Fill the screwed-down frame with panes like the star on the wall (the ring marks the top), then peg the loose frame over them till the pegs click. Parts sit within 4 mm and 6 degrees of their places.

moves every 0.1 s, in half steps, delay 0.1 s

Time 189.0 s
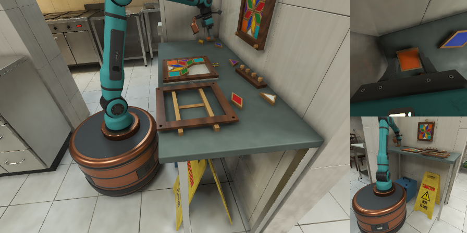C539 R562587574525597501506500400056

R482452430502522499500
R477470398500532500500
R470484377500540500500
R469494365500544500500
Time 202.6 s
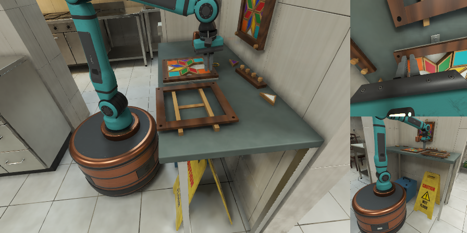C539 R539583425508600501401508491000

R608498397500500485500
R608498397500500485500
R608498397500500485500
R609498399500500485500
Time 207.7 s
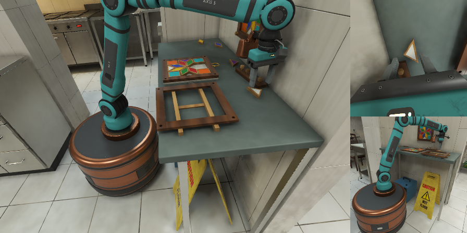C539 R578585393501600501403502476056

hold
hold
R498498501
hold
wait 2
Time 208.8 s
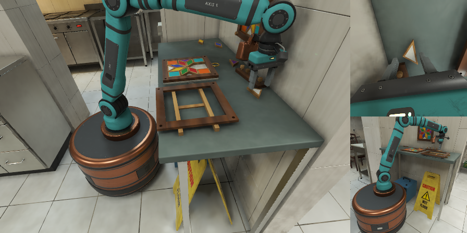C539 R577588393500600500403500476056

R498520501
R498514501
hold
hold
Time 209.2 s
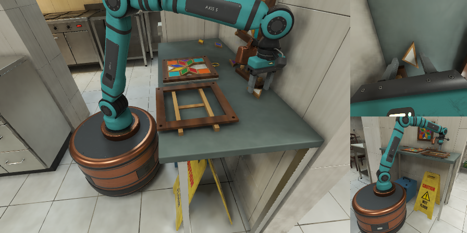C539 R577591393500600500403500475056

hold
R499498503500500500460
R499498503500500500460
R499498503500500500460
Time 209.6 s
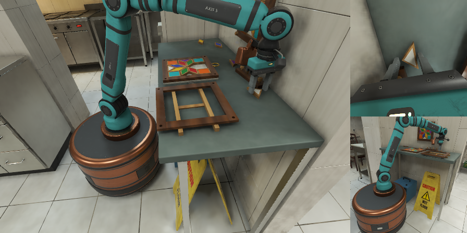C539 R577592393500600500403500475039

R499496503500500500490
R499496503500500500490
R498496501500500500490
hold
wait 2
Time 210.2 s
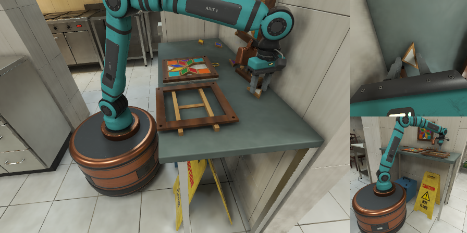C539 R577592393500600500403500475039

hold
R497486503
R497472503
R495452504499502498500
R494438506499506498500
R485442511500516500500
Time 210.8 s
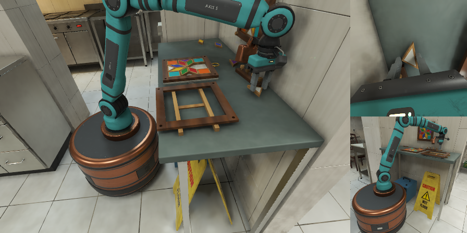C539 R577587393500600500403500475039

R476454518500526500500
R468472525500538500500
R463486530500544500500
R460494533500550500500
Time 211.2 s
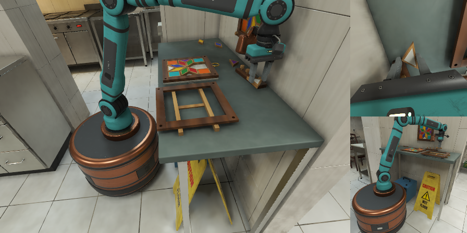C539 R574581395500600500401500487039

R458496534500550500500
R458496534500550500500
R458498534500550500500
R458496534500550500500
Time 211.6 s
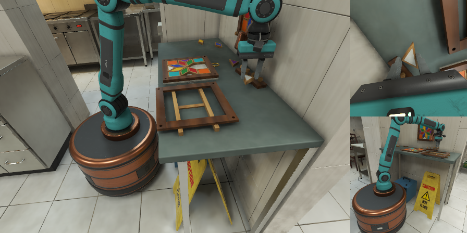C539 R567581401500600500402500518039

R458498534500550500500
R456496535500550500500
R456496535500550500500
R458496534500550500500
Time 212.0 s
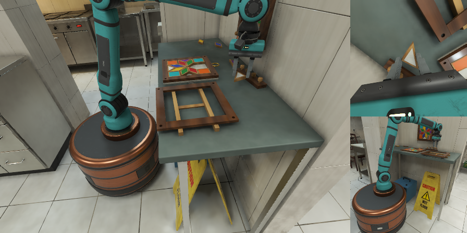C539 R561581406500600500410500544039

R458496534500552500500
R458498534502552499500
R458498532500550500500
R458498532500550500500
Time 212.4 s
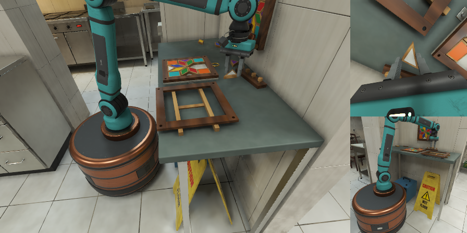C539 R555581411500600500427500568039

R458496534500550500500
R458496534500550500500
R458496534500550500500
R456498535500550500500
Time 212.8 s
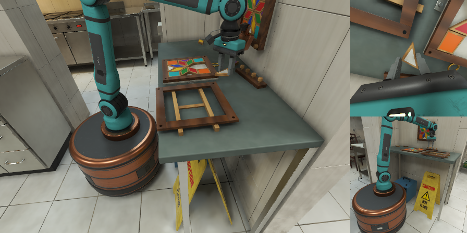C539 R548581416500600500448500586039

R458498534500550500500
R461498535500550500500
R465496534500550500500
R471498536500552500500
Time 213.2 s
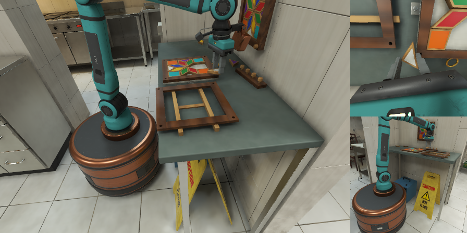C539 R542581421500600500474500597039

R478496536500552500500
R485496538499552498500
R488498537500550500500
R488498537500550500500
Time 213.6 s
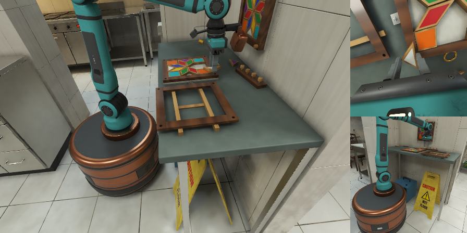C539 R539581427500600500503500600039

R490496536500550500500
R491496538500550500500
R491496538499550498500
R489498539500550500500
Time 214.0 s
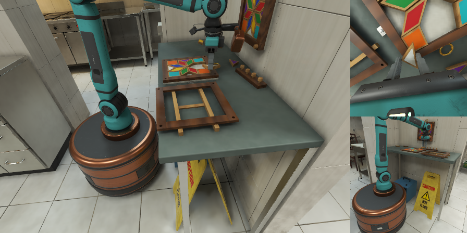C539 R537581433500600500530500595039

R488498537500550500500
R488498537500550500500
R490498536500550500500
R491496538500550500500
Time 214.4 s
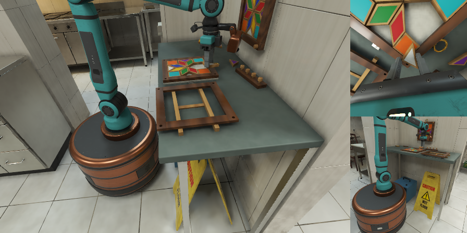C539 R536581439500600500555500583039

R491496538502550499500
R488498537502552499500
R488498537500552500500
R488498537500550500500
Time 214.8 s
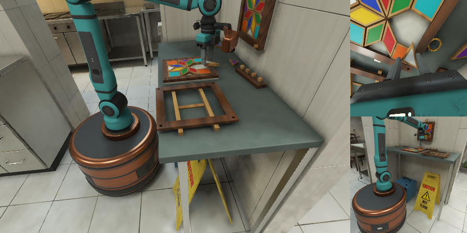C539 R535581444500600500577500564039

R490498536500550500500
R490498536500550500500
R490498536500550500500
R490496536500550500500
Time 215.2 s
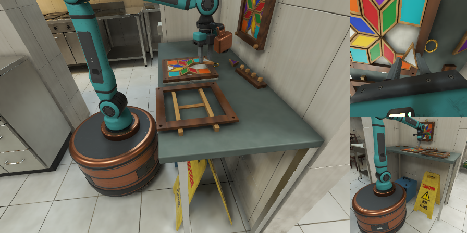C539 R533581450500600500591500540039

R490498536500548500500
R491506532500542500500
R491514526500534500500
R495518516500522500500
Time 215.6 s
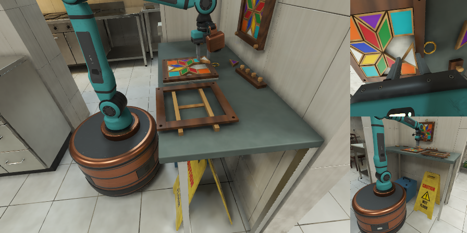C539 R532581456500600500599500516039

R497516509500512500500
R497510505
hold
R498500501
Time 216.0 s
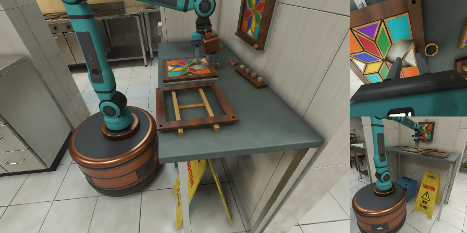C539 R532584457500600500600500508039

hold
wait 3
R497502499
R497506499
R497512499
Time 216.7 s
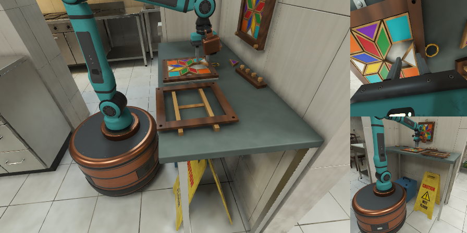C539 R532585457500600500600500508039

R498516501
R500516500
R503514501
R503510501
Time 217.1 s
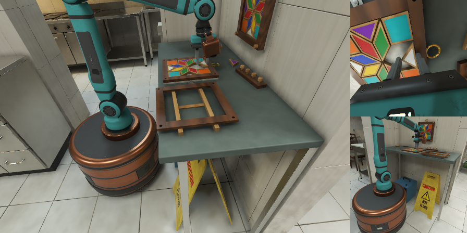C539 R532588457500600500600500508039

R502506499499502498510
R500502500499502498505
R498498501
R498488501500500500500
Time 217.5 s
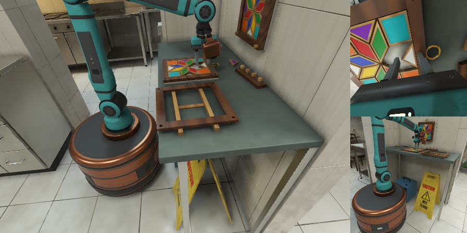C539 R532589457500600500600500507044

R503478501
R518468505500500494500
R538466509502500487460
R567472515502498479460
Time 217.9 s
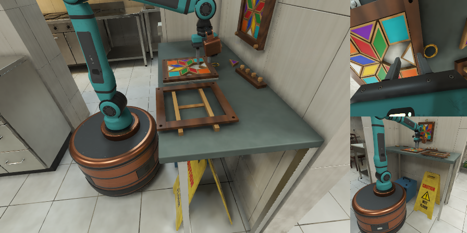C539 R535585458503600500600497507023

R593482521503498470477
R612490524502498466500
R619496526503498461500
R623496527505498461500
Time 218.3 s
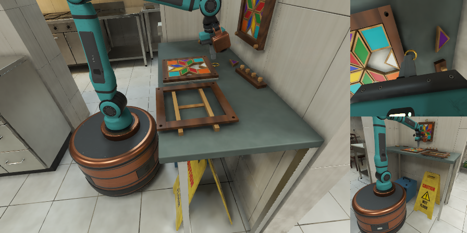C539 R551583461519598501598481509000

R622498527504498459500
R615498527503500461500
R604500524502500466500
R577502518502500474500
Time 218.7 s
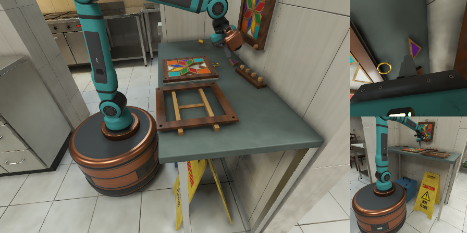C539 R570583465538592503592461509000

R549506510503500482500
hold
hold
R501500502
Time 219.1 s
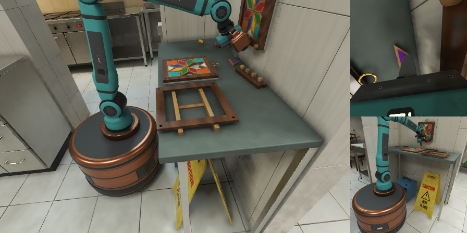C539 R576584466545589504589455508000

hold
hold
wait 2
R497506499
R497516497
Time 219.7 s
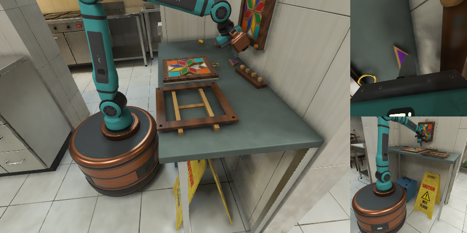C539 R576584467545589504589454508000

R497526497500498500500
R497528497
R497526497
R497520499
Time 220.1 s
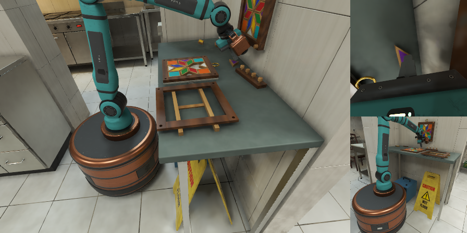C539 R576589466545589505589455509000

R496512499
R489506499
R479506498
R466506498
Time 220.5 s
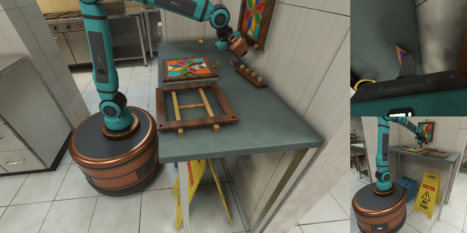C539 R575590466546589505588454509000

R460506498
R455506497
R455504495
R459502496
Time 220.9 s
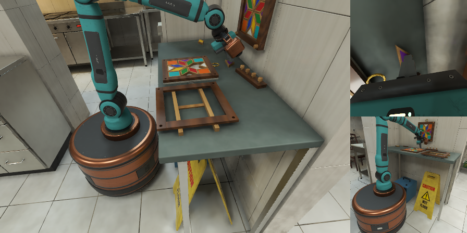C539 R569590465546589505588454509000

R468492497
R479478498
R489464499
R496454499
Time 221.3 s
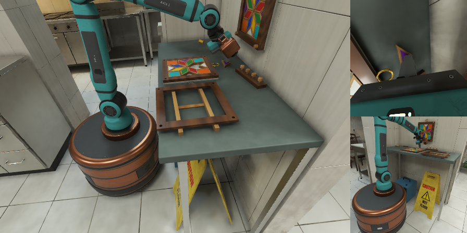C539 R565588465545589505589455509000

R498464501
hold
hold
hold
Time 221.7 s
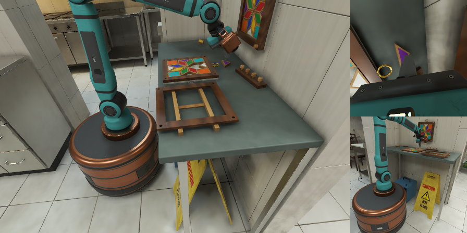C539 R565584465545589505589455509000

hold
R498496501499502504540
R498496501499502509540
R498498501498504520540
R499498498497506530525
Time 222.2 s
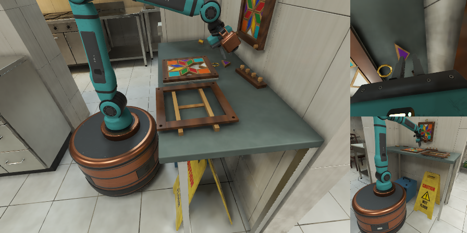C539 R565583465544590504589456509031

R499500498497508537500
R500498500498508540500
R498498501499508542500
R498498501499508542500
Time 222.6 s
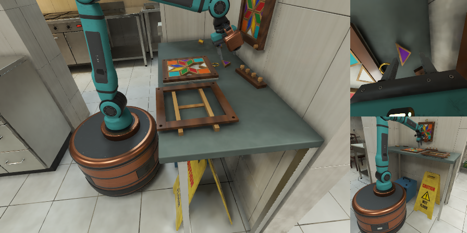C539 R565583465525597501597475505056

R500502500497508539500
R500506500497506532500
R498510501499504523500
R498510501
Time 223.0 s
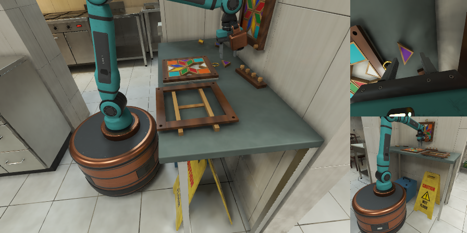C539 R565584465504600499600496501056

R498506501
hold
hold
hold
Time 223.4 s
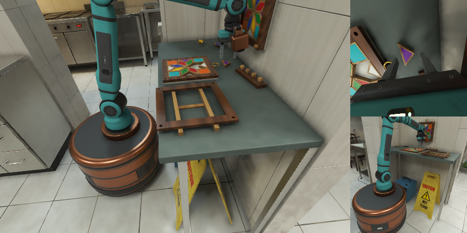C539 R565585465500600500600500501056

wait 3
R498506501
R496512501
R496520501
R496524501
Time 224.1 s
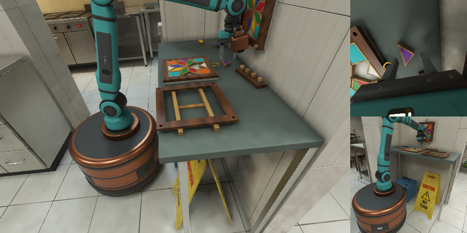C539 R565587465500600500600500501056

R497524499
R497522499
R497514499
R498506501
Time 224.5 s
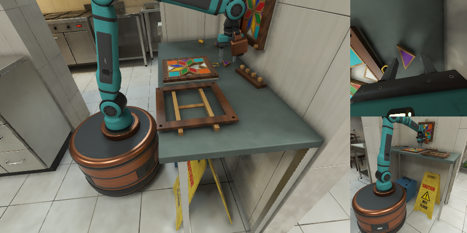C539 R565591465500600500600500501056

hold
hold
R498498501500500500460
R498498501500500500460
